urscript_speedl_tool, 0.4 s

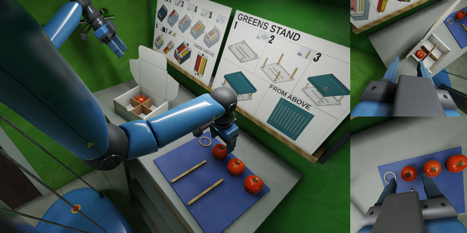R 206 534 453, 25 96 16, 54 0 -84, 70. L -210 395 833, 60 80 -3, -6 0 -100, 50. Base. Camera 631, 5 68 73, 100 -7 0

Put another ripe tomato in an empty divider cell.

speedl(in_tool([-0.005, -0.005, 0.060, 0.01, 0.00, -0.02]), a=5) # right
rq_move(73) # right
speedl(in_tool([0.000, 0.000, 0.000, 0.00, 0.00, 0.00]), a=5) # left
rq_move(118) # left
set_base([0.000, 0.000, 0.000])
